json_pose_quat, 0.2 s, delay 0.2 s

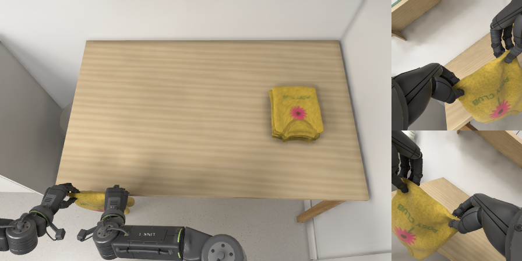R 482 -62 991, 25 18 -95, 96 5 26, 3, tips 15 32 104, 19 48 107, 4 47 105, -11 41 103, -23 41 92. L 481 63 991, 25 -19 -95, -96 5 -26, 2, tips 15 -33 103, 19 -49 106, 3 -48 106, -11 -40 103, -23 -42 92. Base. Camera 292 -361 1952, 40 6 -91, 6 -100 -4
{"right": {"position": [0.482, -0.062, 0.991], "rotation": [0.029, 0.672, 0.723, 0.154], "gripper": 0.003, "thumb": [0.015, 0.032, 0.104], "index": [0.019, 0.048, 0.107], "middle": [0.004, 0.047, 0.105], "ring": [-0.011, 0.041, 0.103], "little": [-0.023, 0.041, 0.092]}, "left": {"position": [0.481, 0.063, 0.991], "rotation": [0.028, -0.672, 0.723, -0.156], "gripper": 0.002, "thumb": [0.015, -0.033, 0.103], "index": [0.019, -0.049, 0.106], "middle": [0.003, -0.048, 0.106], "ring": [-0.011, -0.040, 0.103], "little": [-0.023, -0.042, 0.092]}, "base": [0.000, 0.000, 0.000]}

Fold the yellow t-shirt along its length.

{"right": {"position": [0.502, -0.063, 0.975], "rotation": [0.003, 0.678, 0.724, 0.128], "gripper": 0.000, "thumb": [0.017, 0.065, 0.086], "index": [0.016, 0.025, 0.096], "middle": [0.004, 0.038, 0.100], "ring": [-0.010, 0.040, 0.102]}, "left": {"position": [0.499, 0.064, 0.975], "rotation": [0.001, -0.678, 0.724, -0.129], "gripper": 0.000, "thumb": [0.017, -0.063, 0.087], "index": [0.016, -0.028, 0.097], "middle": [0.004, -0.037, 0.100], "ring": [-0.011, -0.040, 0.102]}}
